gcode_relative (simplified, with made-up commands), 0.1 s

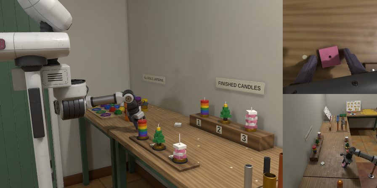R 652 308 18, 35 12 -93, 32 -95 0, 60. Base. Camera 161 -1128 483, 32 93 -17, 94 -33 -3

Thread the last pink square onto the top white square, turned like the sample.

G91 G1 X0.0 Y0.1 Z0.4 A0.0 B0.0 C0.0 S32.5
